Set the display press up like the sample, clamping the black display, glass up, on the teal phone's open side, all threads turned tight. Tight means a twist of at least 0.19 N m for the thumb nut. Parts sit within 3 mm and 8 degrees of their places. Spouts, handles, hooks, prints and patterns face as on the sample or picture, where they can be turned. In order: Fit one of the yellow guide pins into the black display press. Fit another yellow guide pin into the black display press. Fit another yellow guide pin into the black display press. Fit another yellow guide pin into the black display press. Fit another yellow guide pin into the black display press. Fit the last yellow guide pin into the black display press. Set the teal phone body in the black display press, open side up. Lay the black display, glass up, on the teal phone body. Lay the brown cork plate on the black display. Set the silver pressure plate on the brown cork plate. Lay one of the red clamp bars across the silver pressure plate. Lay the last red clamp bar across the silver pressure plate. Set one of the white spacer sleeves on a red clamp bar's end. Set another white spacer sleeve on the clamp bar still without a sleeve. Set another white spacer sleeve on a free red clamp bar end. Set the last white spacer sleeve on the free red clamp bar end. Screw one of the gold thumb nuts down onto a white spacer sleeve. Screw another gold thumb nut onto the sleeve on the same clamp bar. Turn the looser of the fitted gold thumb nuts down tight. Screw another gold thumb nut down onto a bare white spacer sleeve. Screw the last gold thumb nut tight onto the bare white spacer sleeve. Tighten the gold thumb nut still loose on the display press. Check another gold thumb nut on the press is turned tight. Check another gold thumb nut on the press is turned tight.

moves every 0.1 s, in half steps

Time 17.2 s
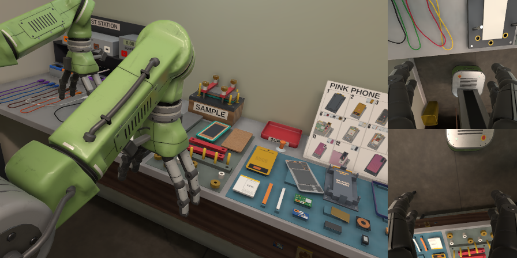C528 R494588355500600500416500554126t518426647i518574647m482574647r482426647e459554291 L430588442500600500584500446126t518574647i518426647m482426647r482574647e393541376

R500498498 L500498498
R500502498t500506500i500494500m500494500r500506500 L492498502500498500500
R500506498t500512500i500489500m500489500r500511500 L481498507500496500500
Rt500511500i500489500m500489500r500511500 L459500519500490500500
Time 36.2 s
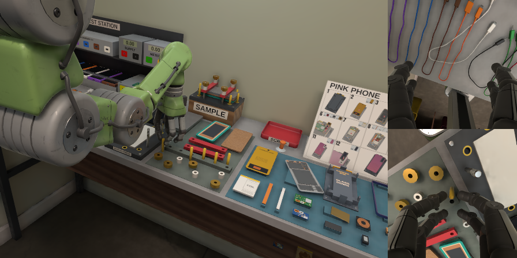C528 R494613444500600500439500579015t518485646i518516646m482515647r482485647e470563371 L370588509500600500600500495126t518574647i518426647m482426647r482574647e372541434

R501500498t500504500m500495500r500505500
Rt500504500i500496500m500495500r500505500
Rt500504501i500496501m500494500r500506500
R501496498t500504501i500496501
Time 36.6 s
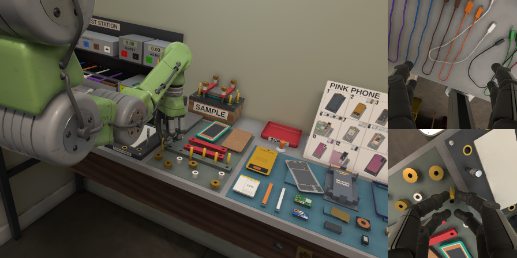C528 R494613444500600500439500579007t518489647i518512647m482509647r482491647e470563371 L370588509500600500600500495126t518574647i518426647m482426647r482574647e372541434

R500484498t500499500i500501500m500494500r500506500
R499466496t500503498i500495497m500496498r500504498e501478504
R497436497t500507496i500490495m500492496r500508496
R493414496t500510496i500486494m500488493r500512493
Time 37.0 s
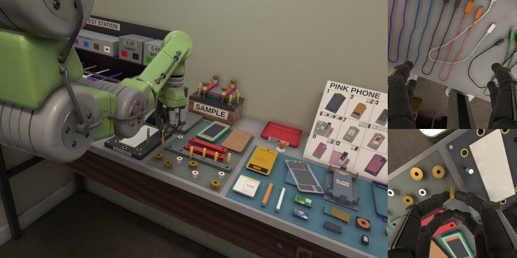C528 R494603444500600500439500579005t518490646i518511646m482506646r482494646e470559372 L370588510500600500600500495126t518574647i518426647m482426647r482574647e372540434

R484414494
R474422494t500509496
R459450492500498500500i500487495
R448474488
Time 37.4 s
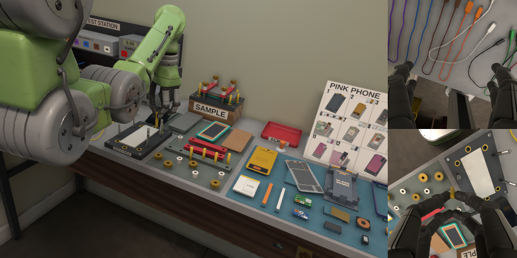C528 R487590443500600501438500579004t518491646i518511646m482506646r482494646e468551372 L370588509500600500600500495126t518574647i518426647m482426647r482574647e372540434

R439492487498498500500
R433502488
R433522488500498502500
R437542489500496502500
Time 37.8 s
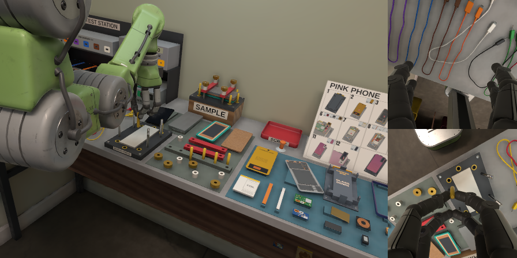C528 R473593441500600500437500578004t518491646i518511646m482506646r482494646e463553368 L370588509500600500600500495126t518574647i518426647m482426647r482574647e372540434

R448564488
R460574489
R473562492
R484540496
